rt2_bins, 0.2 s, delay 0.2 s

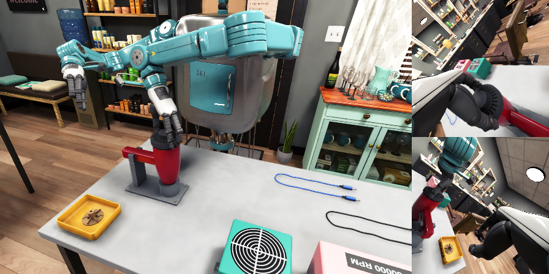R 521 -223 274, 28 36 -89, 55 70 45, 18, tips 15 23 124, 15 70 125, 7 43 74. L 455 40 214, 1 0 -100, -34 -94 -1, 79, tips 16 0 125, 24 -95 127, 6 -94 125. Base. Camera 873 420 518, -75 -44 -48, -51 86 1

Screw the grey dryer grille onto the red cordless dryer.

0 128 128 128 128 128 128 206 128 128 128 128 128 128 128 128 128 128 128 128 128 127 48 84 128 128 128 128 128 128 128 128 128 128 128 128
